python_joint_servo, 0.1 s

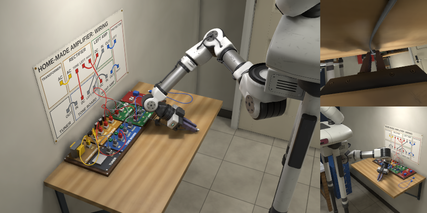R joints 51 101 -126 106 115 -102 24, 524 -126 18, -76 -31 -58, 38 -93 0, 14. Torso joints 679. Base. Camera 150 935 959, 36 -72 -59, -90 -43 -3
arm.servo_j([0.889, 1.755, -2.200, 1.856, 2.011, -1.787, 0.412])
arm.gripper.move(0.014)
torso.move(0.679)
base.move(0.000, 0.000, 0.000)

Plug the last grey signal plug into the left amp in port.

arm.gripper.move(0.000)
